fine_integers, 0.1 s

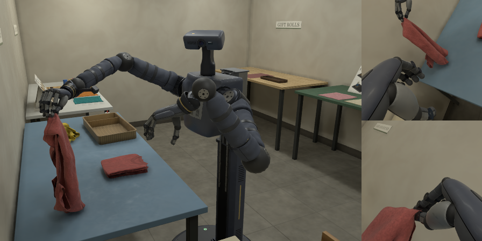R 760 38 411, 48 54 -70, 46 52 72, 0, tips 15 39 125, 22 52 126, 5 52 127, -12 47 122, -28 49 109. L 471 348 362, 14 -14 -98, -68 71 -20, 60, tips 15 -9 124, 21 -84 126, 4 -85 125, -12 -85 121, -26 -83 111. Base. Camera 905 1227 724, -48 -83 -30, -87 50 -1
75995,3846,41146,9507,24872,10558,0,1517,3894,12517,2161,5207,12619,470,5206,12709,-1221,4720,12185,-2798,4888,10950,47076,34809,36215,-11442,28321,-2816,6011,1511,-934,12436,2097,-8427,12563,425,-8464,12526,-1217,-8466,12145,-2622,-8302,11078,0,0,0

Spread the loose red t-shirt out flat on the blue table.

75857,3871,40176,9503,24875,10562,0,2067,8086,10148,1837,2710,11415,528,3715,11877,-1220,4776,12185,-2790,4885,10950,47220,34897,36189,-11277,28460,-2558,6012,1524,-902,12437,2094,-8498,12561,421,-8416,12524,-1221,-8447,12144,-2707,-8639,10872,2,0,-4
